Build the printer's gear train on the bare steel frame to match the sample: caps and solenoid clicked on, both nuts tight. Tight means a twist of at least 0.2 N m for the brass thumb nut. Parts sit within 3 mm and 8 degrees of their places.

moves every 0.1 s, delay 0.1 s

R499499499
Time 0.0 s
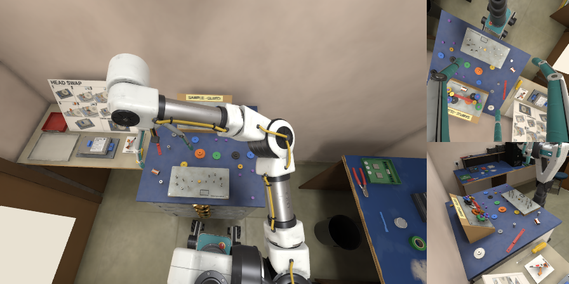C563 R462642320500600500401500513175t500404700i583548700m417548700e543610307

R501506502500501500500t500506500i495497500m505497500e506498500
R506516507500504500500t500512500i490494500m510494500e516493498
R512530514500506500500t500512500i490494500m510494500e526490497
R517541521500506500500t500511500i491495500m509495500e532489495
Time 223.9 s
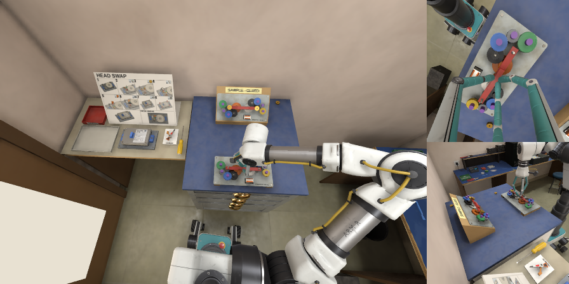C563 R541712327500600500502500600007t500485699i506504698m493504698e609600279

R498499501
R497499500
hold
R497499499
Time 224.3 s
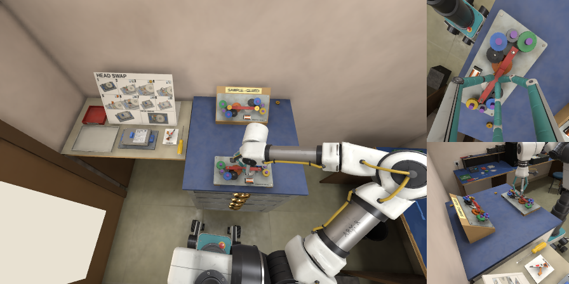C563 R541712327500600500502500600007t500484699i506504697m493504698e608600279

R499499499
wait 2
Rt500509498i499494499m501495499
Rt500499500i499500500m500500501
Ri501500500m499500500
Rt500499500i502501500m498501500
Rt500499500i503501500m497501500
Rt500498500i503501500m496501500
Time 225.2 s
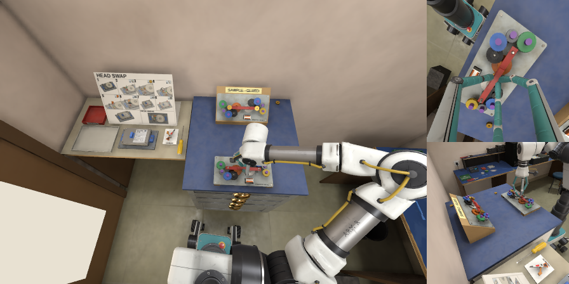C563 R541712327500600500502500600011t500482699i507506698m492505698e608600279

Rt500491500i512506501m488506501
Ri512506501m489506501
Rt500495500i510505501m491505501
R499499499t500501500
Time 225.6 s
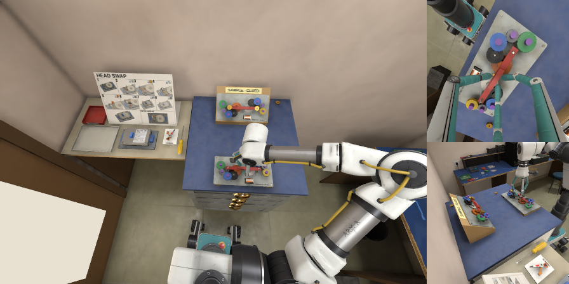C563 R541712327500600500502500600033t500474699i518511699m481511699e608600279

R501493500500498500500i502501500m498501500
R505483501500495500500e507498491
R516479505500490500500e515502486
R531483511500485500500e524509483
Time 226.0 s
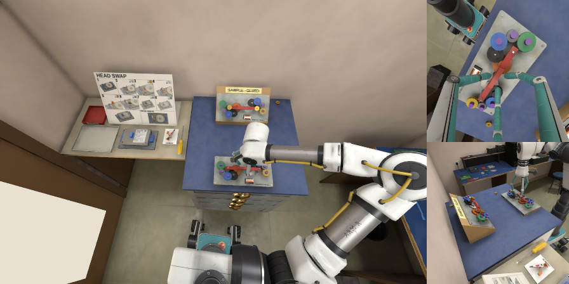C563 R542709327500600500498500600036t500475699i521513699m479512699e610599277

R543493515500482500500e532521484
R550501518500481500500e538535487
R551506518500480499500e536538489
R551508518500480499500e531536489
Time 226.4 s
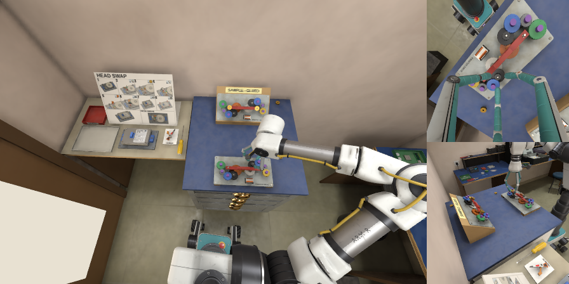C563 R557707333499600500477500597036t500475699i521513699m478512699e623609272

R550508519500480499500e529537489
R550508518500480499500
R550510518501480499500
R550512518501480499500
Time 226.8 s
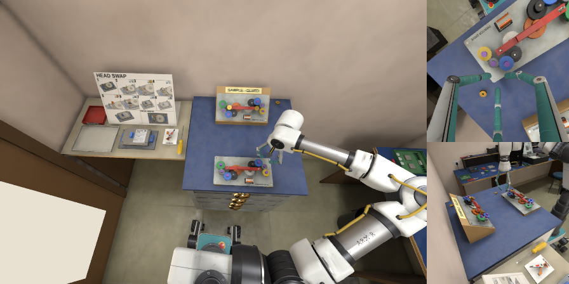C563 R575710340499600499454500589036t500475699i521513699m478512699e631620268

R544518516501481499500
R536526512500481499500
R524531508500484499500
R512529504501489499500e506521502
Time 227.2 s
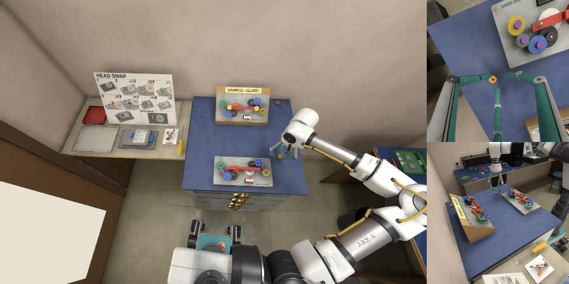C563 R590718345500600499434500575036t500475699i521513699m478512699e634628267

R503521501501494500500e506519500
Re504513500
hold
hold
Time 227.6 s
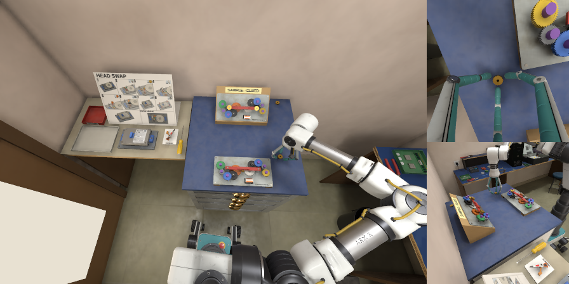C563 R592725346500600500428500570036t500475699i521513699m478512699e635632267

hold
Rt500502500i499499500m502499500
Rt500504500i497498500m504498500
Rt500504500
Rt500504500i497498500m504498500
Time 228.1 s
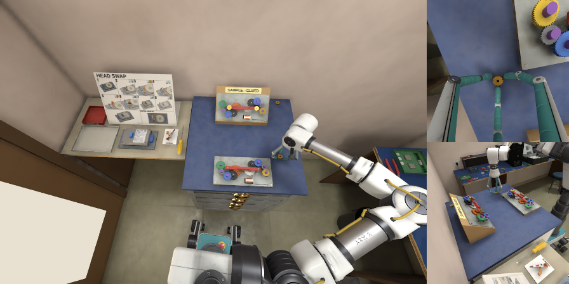C563 R592725346500600500429500570030t500479699i519511699m482511699e636632267

R499499499t500504500i497498500m504498500
Rt500504500
Rt500504500i497498500m504498500
Rt500499500i497498500m499500500
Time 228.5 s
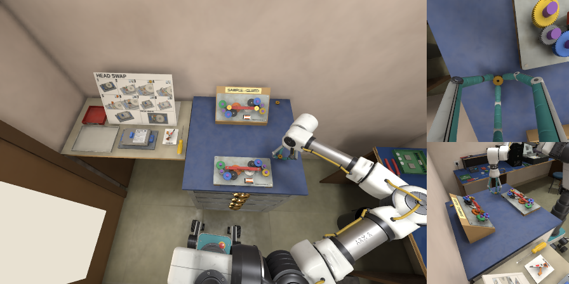C563 R593725346500600500429500570023t500483700i516510699m485509700e636632267

Rt500501500i500499500m501499500
Rt500506498i494496498m507495497
Rt500511497i489493496m513492496
Rt500509497i490495496m511494496
R498497499t500509497i488494496m511493496
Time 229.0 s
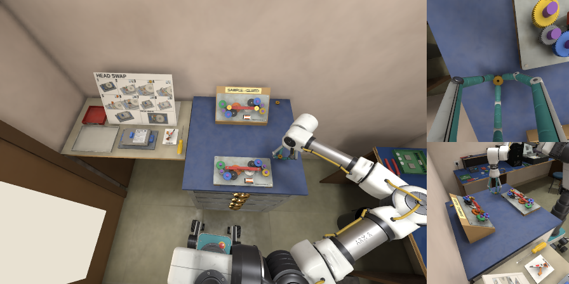C563 R593725346500600500429500570020t500484699i515509699m486509699e636632267

R497488498500496500500
R493477496500492500500
R483469489500487500500
R472467482500484500500
